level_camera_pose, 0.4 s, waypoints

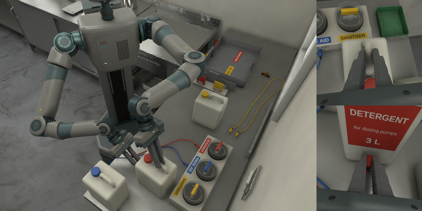R -87 1033 505, 61 64 -47, -61 -1 -80, 11. L 4 861 437, 29 84 -46, -59 -22 -78, 15. Base. Camera 1899, 0 75 66, 100 0 0
R478758376561564453439499420011 L501715359529584454441478422015 B500500500

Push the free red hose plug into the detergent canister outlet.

R478759376561565454440500420028 L501716359529585456441479422000
